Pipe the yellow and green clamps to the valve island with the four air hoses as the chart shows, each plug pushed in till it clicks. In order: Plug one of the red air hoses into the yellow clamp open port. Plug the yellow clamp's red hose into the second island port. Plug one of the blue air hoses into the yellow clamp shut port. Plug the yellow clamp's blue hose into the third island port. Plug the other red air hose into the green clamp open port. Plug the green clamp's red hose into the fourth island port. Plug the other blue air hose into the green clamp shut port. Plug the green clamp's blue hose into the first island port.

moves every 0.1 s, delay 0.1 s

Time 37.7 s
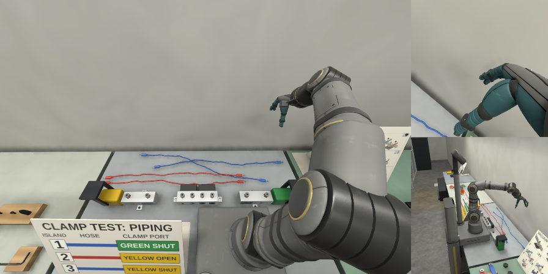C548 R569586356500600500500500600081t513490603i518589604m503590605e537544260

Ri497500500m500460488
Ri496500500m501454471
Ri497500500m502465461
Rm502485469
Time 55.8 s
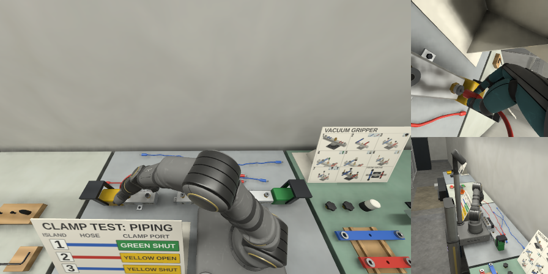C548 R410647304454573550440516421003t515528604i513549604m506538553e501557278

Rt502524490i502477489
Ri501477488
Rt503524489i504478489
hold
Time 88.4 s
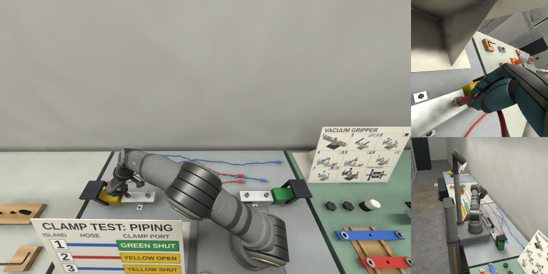C548 R410644304495599509414500449005t513529605i518546605m504546606e492563276

Rt500509498i500495499m500497499
Rt502519493i499491495m500493497
hold
R501502501t502518493i499491496m501492497
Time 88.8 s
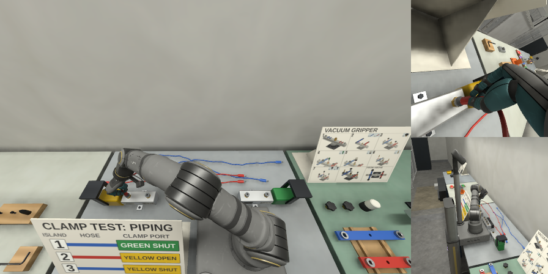C548 R410644304495599509414500449001t513531604i517544605m503546605e492563276

R501503501t501515494i500491496m501493497
R502504501t501513495i500492497
Rt501514495
Rt501516494i499492496
Ri499491496m501492497
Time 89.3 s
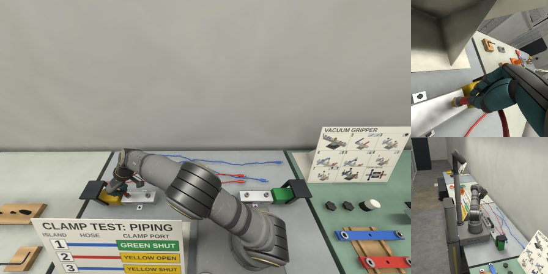C548 R410645304494599509414500449000t514532604i518543605m503547606e492564276

Rt501517493m501491496
Rt501518493i498490496
Rt502519492i498490495m501490495
hold
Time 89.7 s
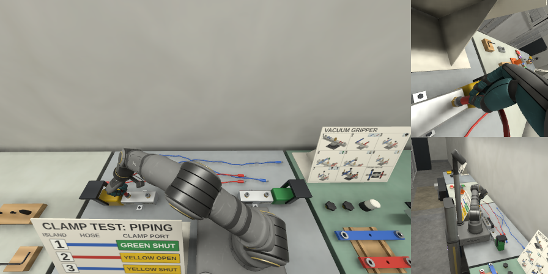C548 R410645304494599509414500449000t513533604i519542604m503547606e492563276

R502503500t502520490i498489494m501488494
R503504500t502521490i498489494
R503505500t503522490i498488494
R501507502t503522489i501488494m501487494
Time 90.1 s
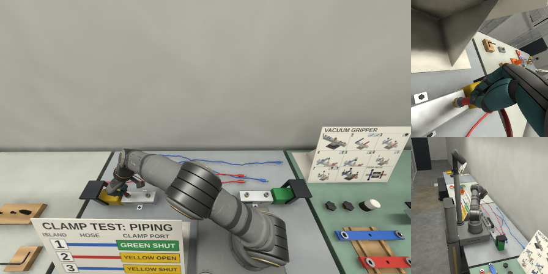C548 R410645303494599509414500449000t513534603i515541603m503548606e492563276

R501509502t503524488
R501511502
R501512502t503525487i498488493m503486493
R501512502t504526486i498487493
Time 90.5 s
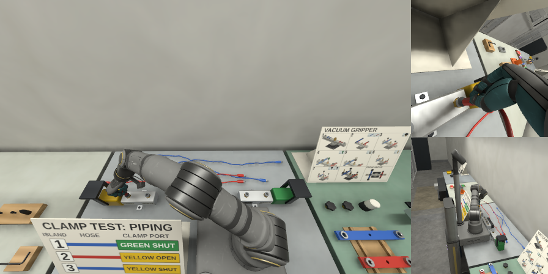C548 R410645303494599509414500449000t513534604i518540603m501547606e492563276

R501513501t503527485i498486492
R501513501t503529484m498485493
hold
Rt503531482i498485491m496485493
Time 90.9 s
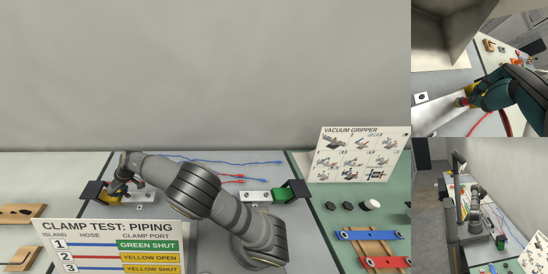C548 R410646303493599510414499449000t514533604i518539603m508548606e492564276

hold
Rt504532481i498484491m497484493
Rt505533480i498484490m498483492
hold
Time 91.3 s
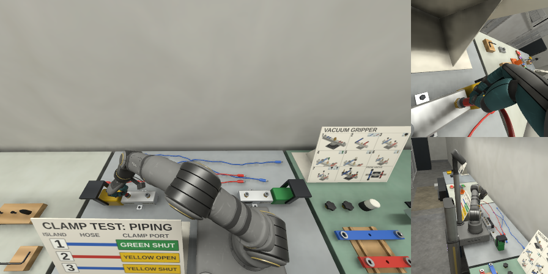C549 R413650301493599509414499448000t513534604i517538603m504548606e495567275

R501507504t504528485i499488493m501485494
R501504503t503521490i499493496m499488495
R501500502t502516493i499496497m498490496
R501498502t501513495i500497498
